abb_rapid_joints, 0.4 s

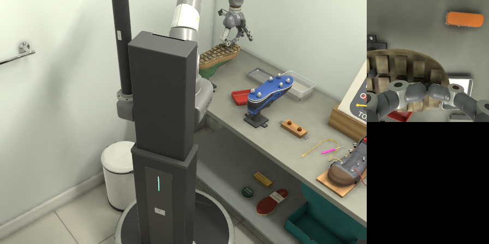R joints -16 47 -27 83 7 65 -7, 695 -23 191, 0 0 -100, 88 -47 0, 2, tips 0 -15 157, 30 112 167, 0 10 159, -30 112 167. Torso joints 810. Base. Camera -1080 -454 1176, 72 28 -64, 37 -93 1
MoveAbsJ [-16.0,47.4,-27.3,83.2,6.5,64.6,-7.2], vmax, fine, tool0;
g_MoveTo 1.6;
Set_thumb [0.0,-14.6,156.6];
Set_index [30.3,111.9,167.1];
Set_middle [0.0,10.3,159.1];
Set_ring [-30.3,111.6,167.4];
Set_torso [809.8];
Set_base [0.0,0.0,0.0];

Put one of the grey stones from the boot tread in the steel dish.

MoveAbsJ [-15.8,45.9,-27.8,82.6,4.9,67.0,-7.8], vmax, fine, tool0;
g_MoveTo 0.0;
Set_thumb [0.0,-2.5,149.9];
Set_index [30.3,98.8,175.2];
Set_middle [0.0,-10.7,146.1];
Set_ring [-30.3,99.3,174.7];
Set_base [-0.1,0.0,0.0];
